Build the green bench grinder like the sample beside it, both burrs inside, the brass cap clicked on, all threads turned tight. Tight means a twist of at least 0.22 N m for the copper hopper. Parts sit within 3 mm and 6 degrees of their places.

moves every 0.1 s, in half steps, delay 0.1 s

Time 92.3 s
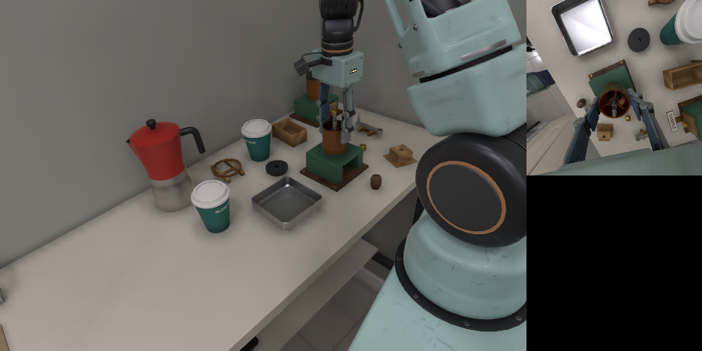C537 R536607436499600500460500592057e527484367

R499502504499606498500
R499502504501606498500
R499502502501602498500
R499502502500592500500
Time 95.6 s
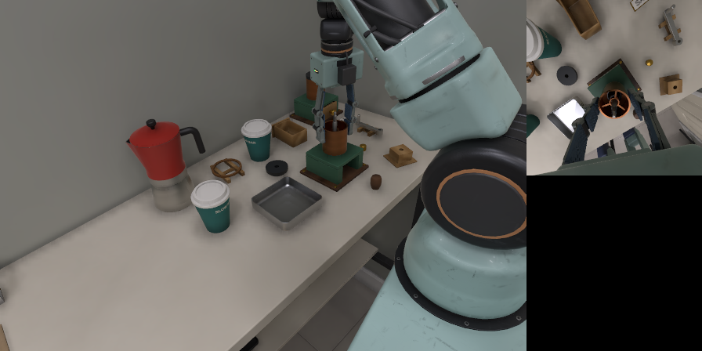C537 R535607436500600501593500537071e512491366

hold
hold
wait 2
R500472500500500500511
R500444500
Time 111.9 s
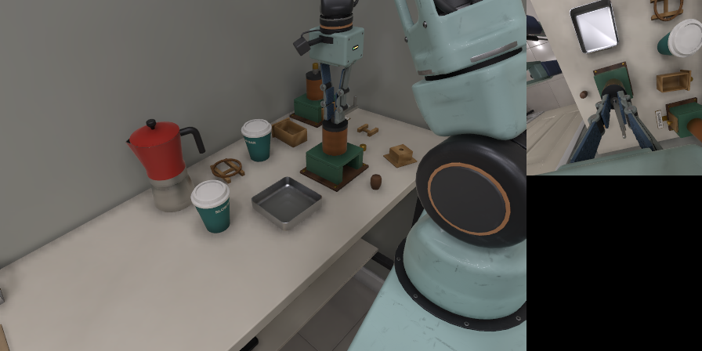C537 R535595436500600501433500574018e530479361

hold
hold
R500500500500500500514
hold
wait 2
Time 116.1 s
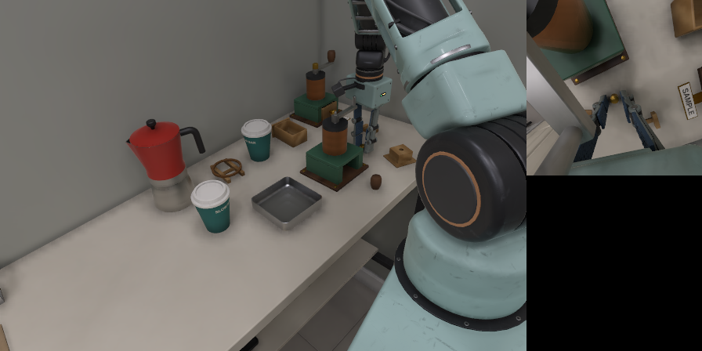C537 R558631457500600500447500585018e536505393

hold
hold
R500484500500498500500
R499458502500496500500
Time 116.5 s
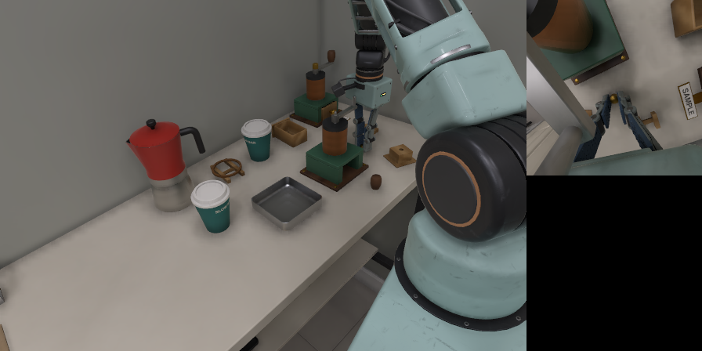C537 R558631457500600500447500584017e536505392

R498426508500486500500
R495400515500472500500
R490386518498456499500
R485382516498442499500
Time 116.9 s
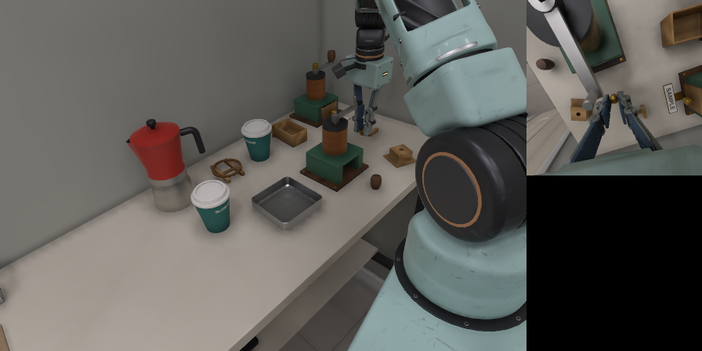C537 R558613459500600501434499575017e538496386

R475386505500436500500
R464388487500432500500
R452398465500432500500
R444416443500432500500
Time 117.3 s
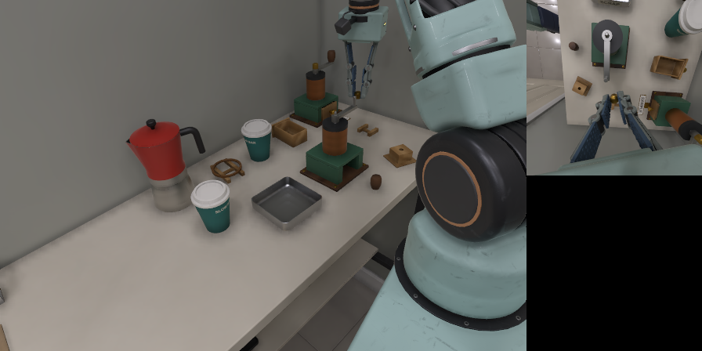C537 R551588458500600501406500535017e540486374

R442444428498432499500
R446474423498436499500
R454506430498446499500
R466534441498460501500
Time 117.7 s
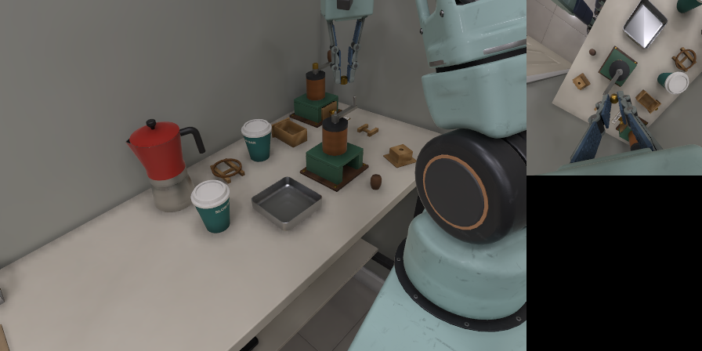C537 R539578443500600501401501486017e541476359

R478546462498476501500
R492544485498490499500
R497534497
R500516500
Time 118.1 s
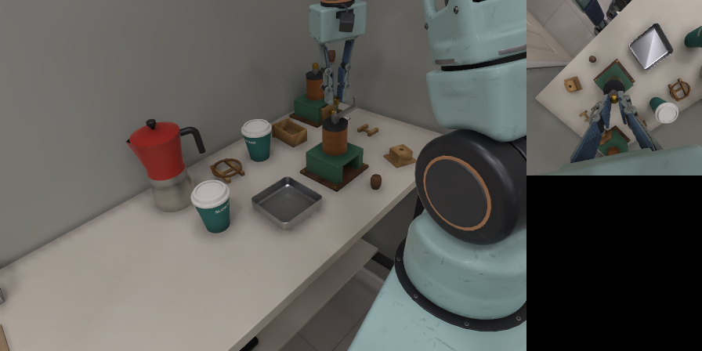C537 R535587436501600500405500470017e540476359

hold
hold
hold
hold
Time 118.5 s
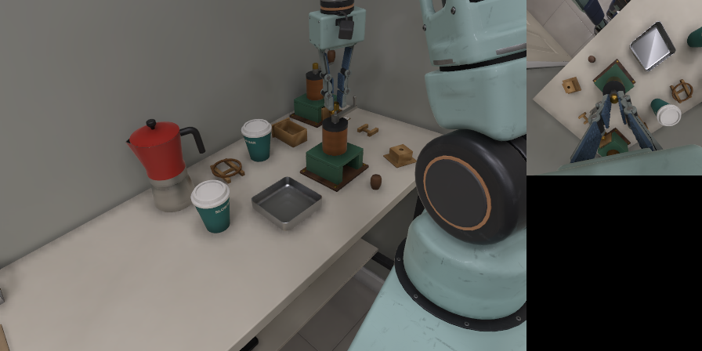C537 R535588436500600500404500470017e540476359

R500502500
R502504501499500502500
R504506501
R504508501
R500510500
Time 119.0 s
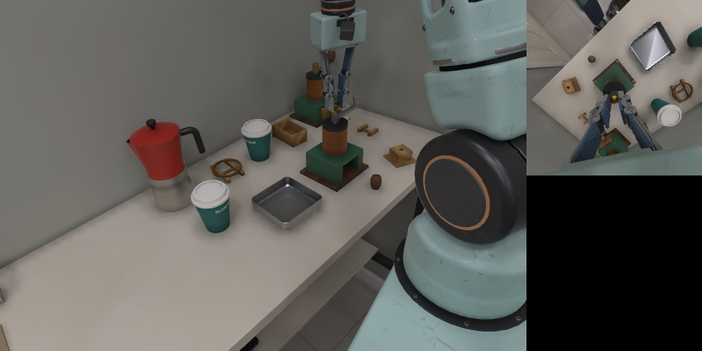C537 R536589436500600500405499470017e540476360

R500510500
R500510500
R500510500
R500510500
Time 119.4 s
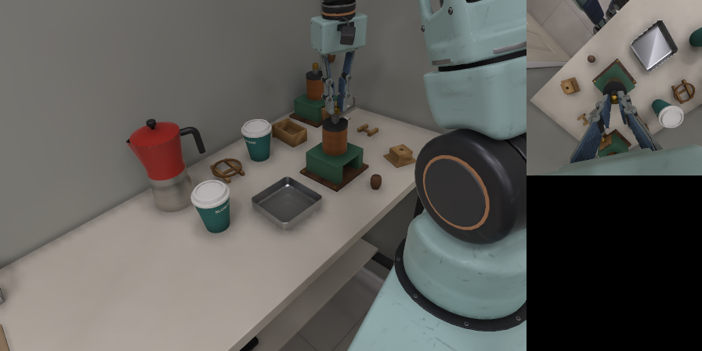C537 R536591436500600499405499470017e540477361

R500508500
R501506498
R500500500
hold
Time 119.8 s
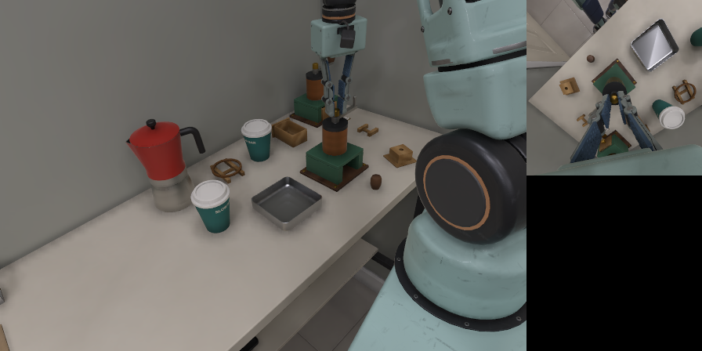C537 R536592436499600500404499470017e540477361

hold
hold
hold
hold
R500500500500500500510
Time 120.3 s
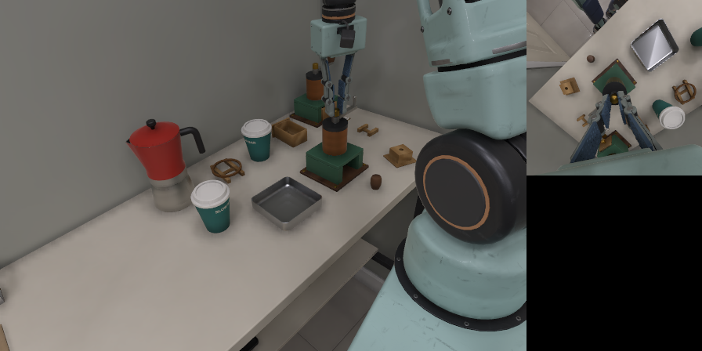C537 R536592436500600500404499470017e540477361

R501500498500500500508
hold
R500500500
R499496502
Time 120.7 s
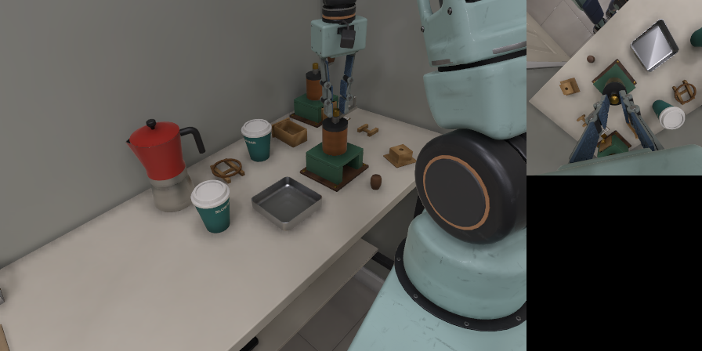C537 R536592436500600500404499470025e540477361

R500486500
R500482500
R500484500
R500490500
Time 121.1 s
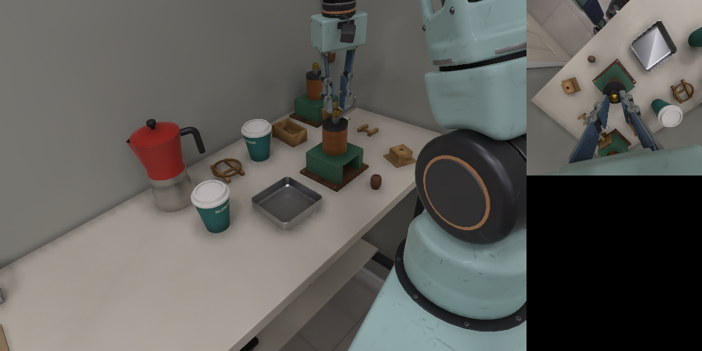C537 R536588436500600500404499470025e540476359

R500494500
hold
hold
hold
R500500500501500498475
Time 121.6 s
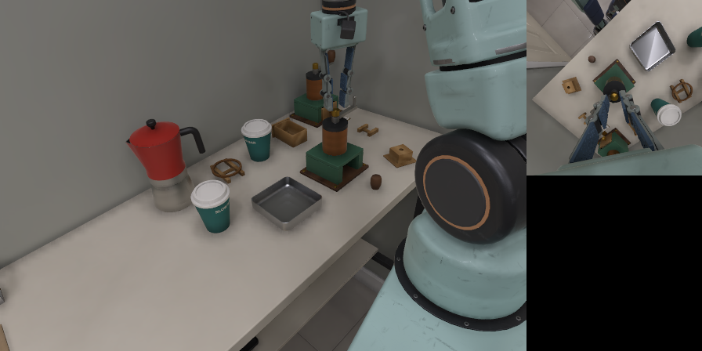C537 R536588436500600500404499470025e540476359

hold
hold
hold
hold
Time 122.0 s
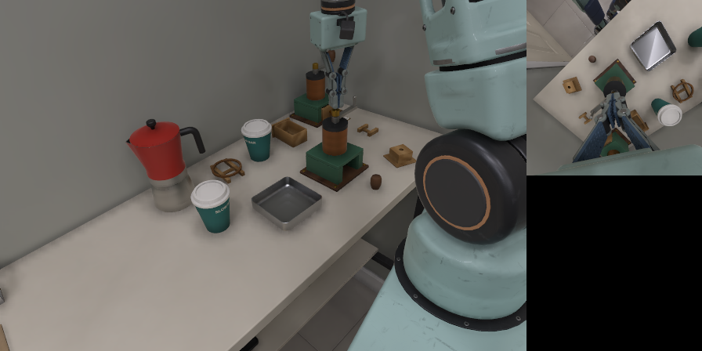C537 R536588436500600500404500470000e540476359

hold
R500504500
R500512500
R500516500
R500516500
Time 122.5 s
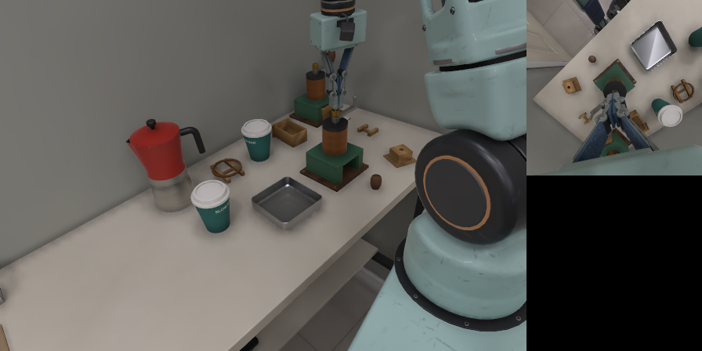C537 R536589436500600500404500470000e540476360

R500520500
R500526500
R500528500
R500528500
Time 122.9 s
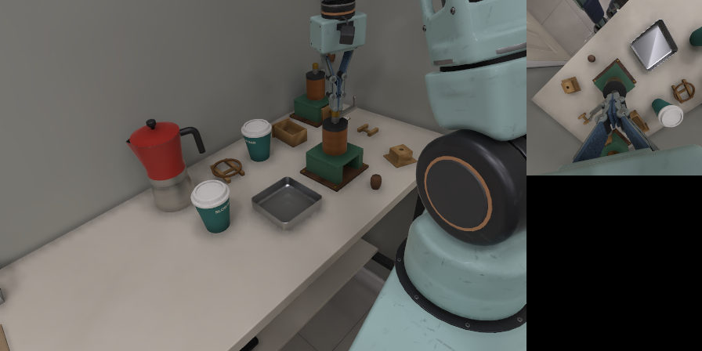C537 R536590436500600501404500470000e540476360

R500522500
R500512500
R502502501
R502492501
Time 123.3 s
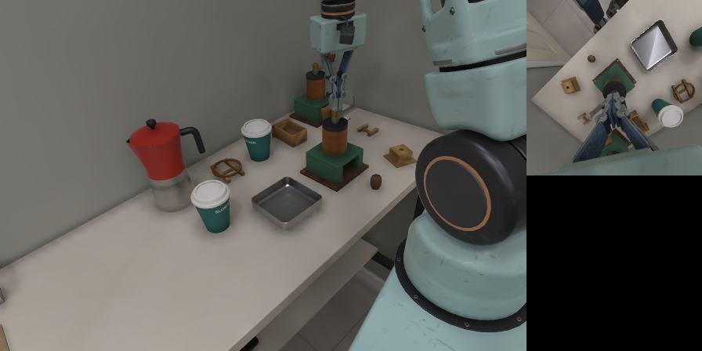C537 R536590436500600500404500470000e540477360

R500486500
hold
hold
hold
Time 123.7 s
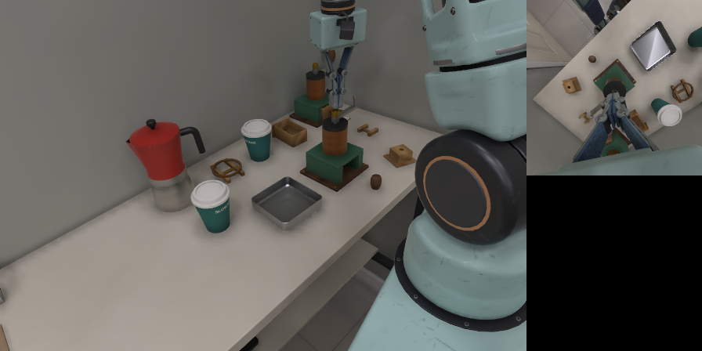C537 R536588436500600500404500470000e540476359

R506480494500500500540
R515462486500500500540
R533468468500500500540
R548494452499500502540
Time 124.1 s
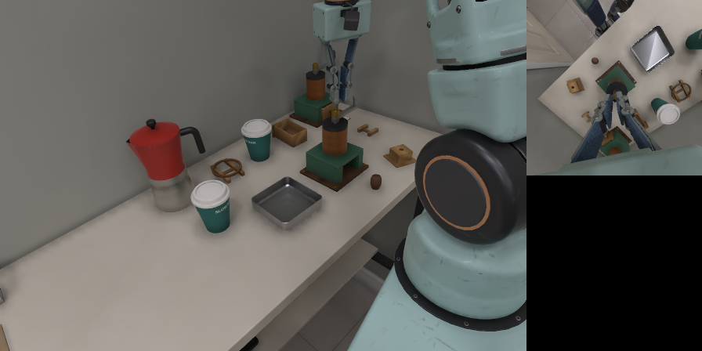C537 R540582433501600500404500470023e543473354

R560530439
R567562432500500500500
R555588442
R540602458
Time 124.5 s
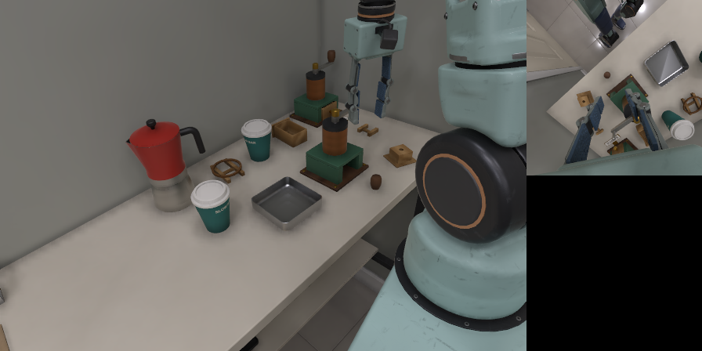C537 R553594420499600500405500470050e547471349

R525604474
R513596485
R506574494
R503550497
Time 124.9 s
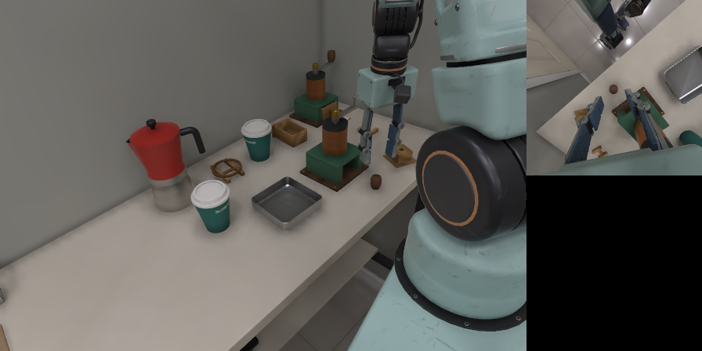C537 R557615416500600500405500470050e546476361

R500524500
R500508500
hold
hold
hold
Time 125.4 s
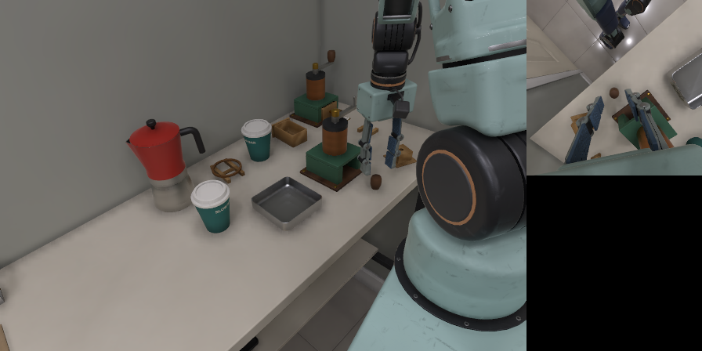C537 R557618416500600500405500470050e546478364

R500512500
R500528500
R501538498
R501538498
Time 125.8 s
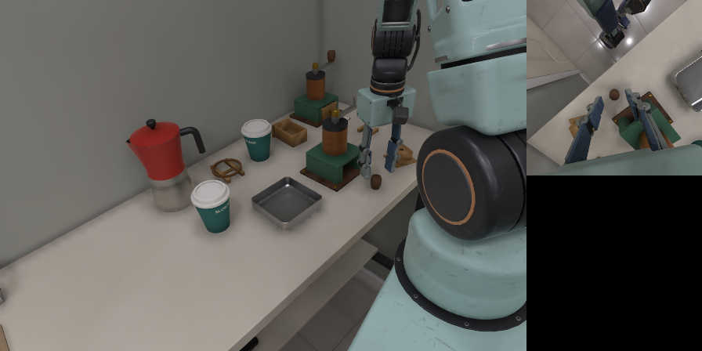C537 R557623415500600500405500470050e546480368

R500530500
R500522500
hold
R500504500
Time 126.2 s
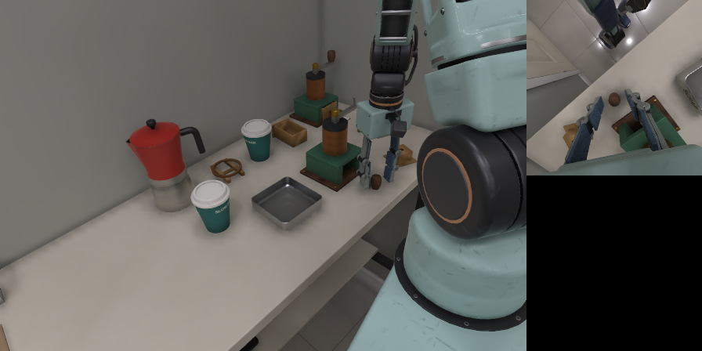C537 R557628415500600500405500470050e546483372

hold
hold
hold
R500498500500500500460
R500500500500500500460
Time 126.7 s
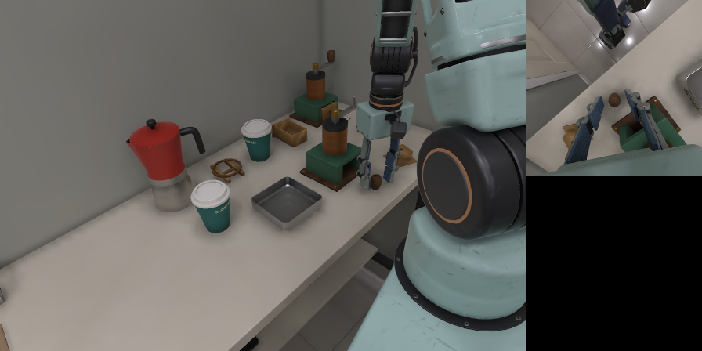C537 R557629415500600500405500470050e546483372

R500500500500500500460
R500500500500500500462
hold
hold
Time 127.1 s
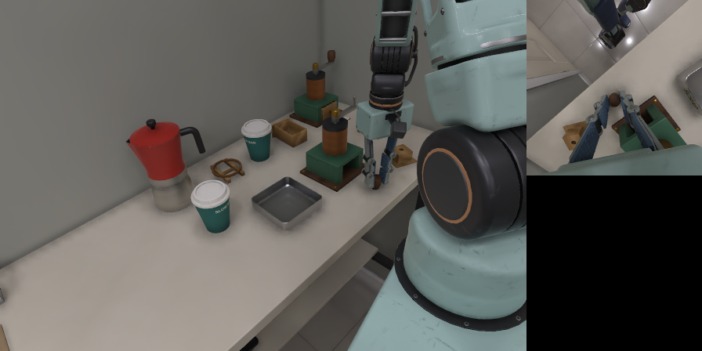C537 R557628415500600500405500470024e546483372

R500486500
R500460500
R499428504500498500500
R499402510500494500500
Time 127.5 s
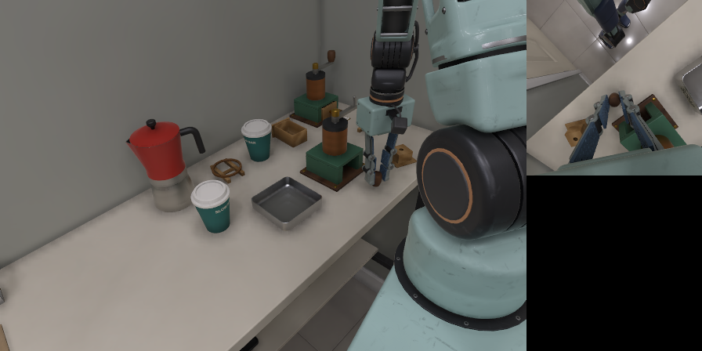C537 R557622415500600500405500470024e546478365

R498390520498490499500
R496388528498488499500
R492390539498486499500
R493394550500486500500
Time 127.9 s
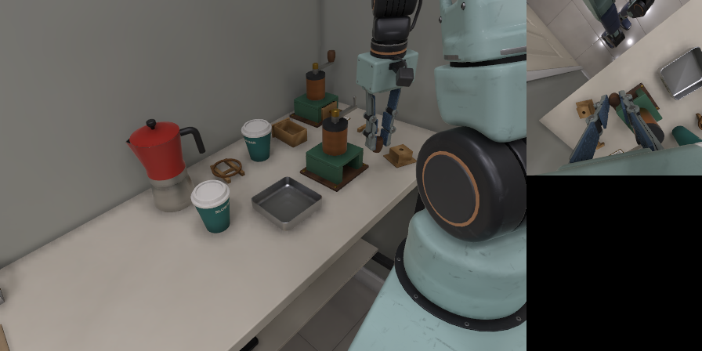C537 R556598420500600500407500463024e548472352

R491400564500486500500
R485412577500486500500
R483434583500486500500
R483462583500486500500
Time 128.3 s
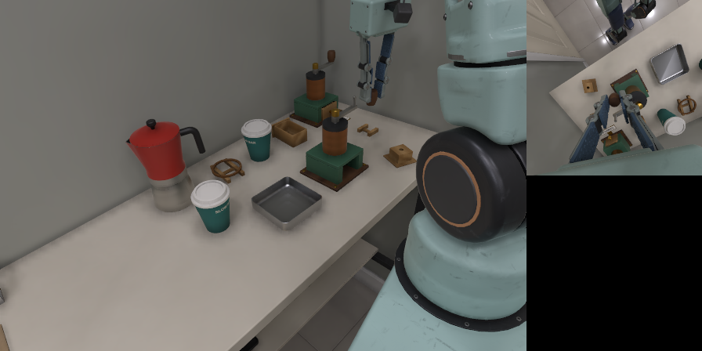C537 R553578435500600500412500453024e547474355

R486494573500488500500
R487522557500492500500
R491538535
R498540514
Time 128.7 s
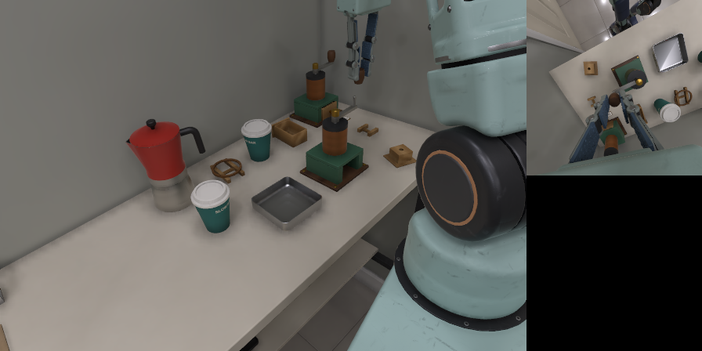C537 R550578449500600499415500447024e545480367

R499528502
R500512500
hold
R500500500
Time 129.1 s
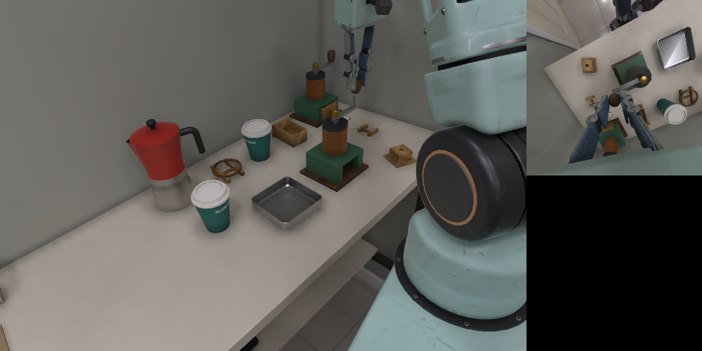C537 R550583450500600500415500447024e545480368

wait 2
R499502502497500503500
R499504504493500508500
R501508504493500508500
R501508502
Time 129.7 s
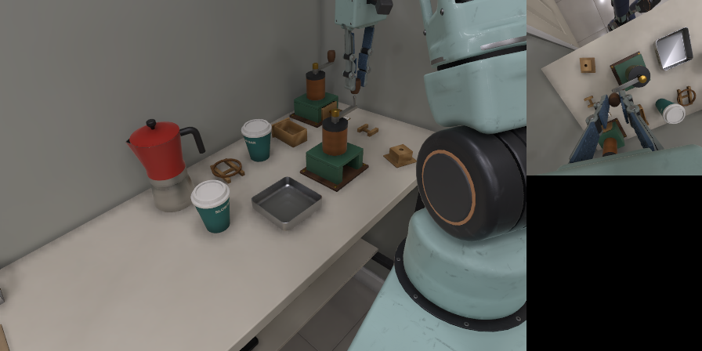C537 R550583450497600497415495447024e546482371

R501510498
R499510498
R500512500
R500512500
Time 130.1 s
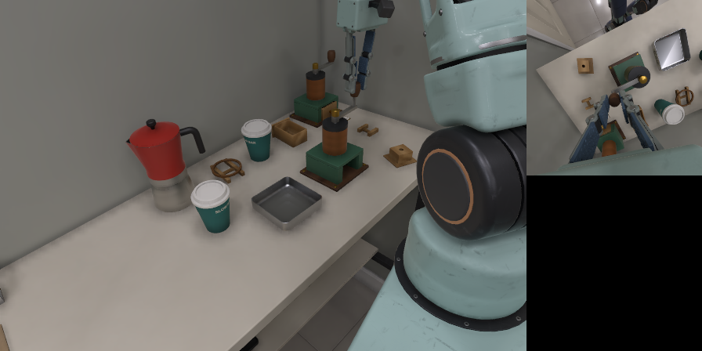C537 R550585450496600496415494447024e546483372

R500510500
R500508500
R501510498
R501512498
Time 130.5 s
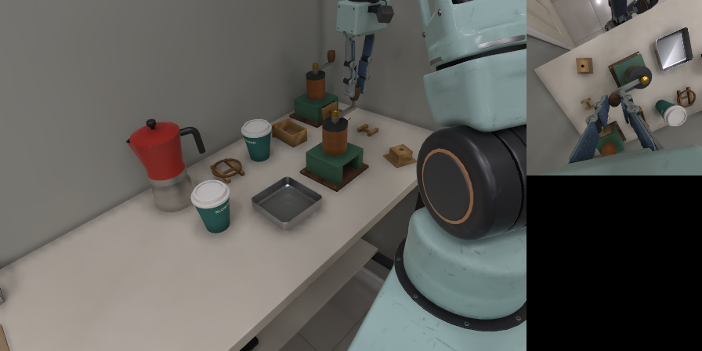C537 R550588450496600496415494447024e546483372

R501510498
R501510496
R501510496
R501510498
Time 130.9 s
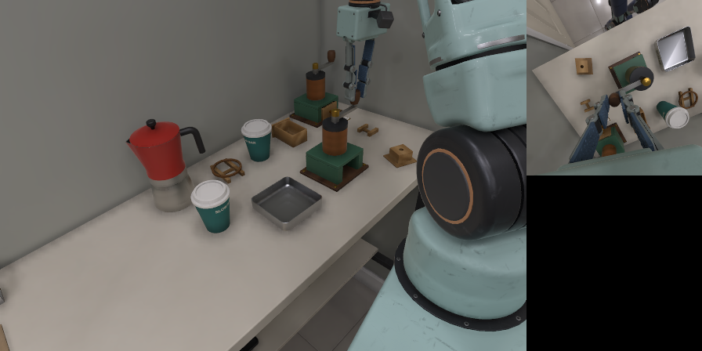C537 R550590449496600496415494447024e546483373

R500508500
hold
hold
R500500500498500499515
